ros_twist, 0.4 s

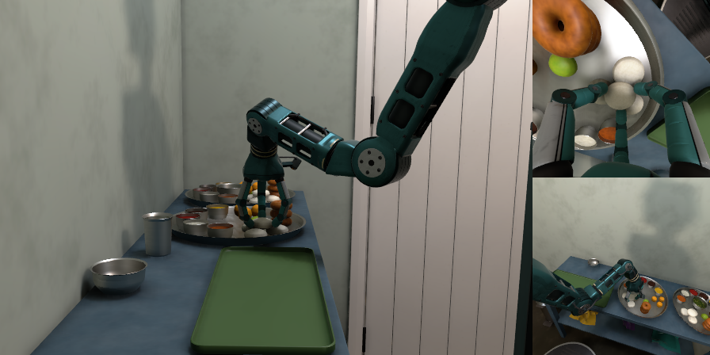R 444 -268 42, 0 -1 -100, -15 99 0, 47, tips 0 -32 153, 26 15 153, -29 17 153. Base. Camera 343 953 323, 8 -99 -15, -100 -8 1

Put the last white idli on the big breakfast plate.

twist: {linear: {x: 0.002, y: 0.002, z: 0.024}, angular: {x: 0.00, y: 0.00, z: 0.00}}
gripper: {position: 0.066}
thumb: {thumb_x: 0.000, thumb_y: -0.028, thumb_z: -0.001}
index: {index_x: 0.029, index_y: 0.017, index_z: -0.001}
middle: {middle_x: -0.024, middle_y: 0.016, middle_z: -0.001}
cmd_vel: {linear: {x: 0.000, y: 0.000}, angular: {z: 0.000}}
